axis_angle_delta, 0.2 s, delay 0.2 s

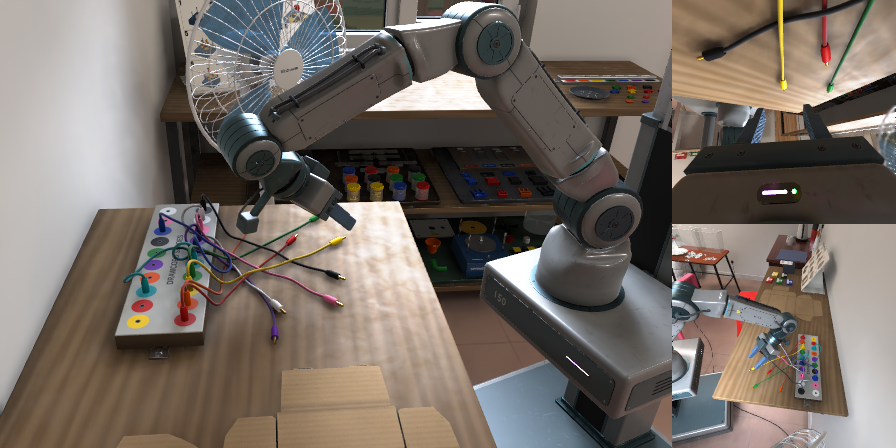R 489 -136 60, -67 -22 -71, 31 -95 0, 54. Camera 869 646 545, -38 -78 -50, -90 43 2

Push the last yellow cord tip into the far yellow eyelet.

position: 0.0 0.0 -1.5; rotation: -0.15 0.06 -0.99 0.1
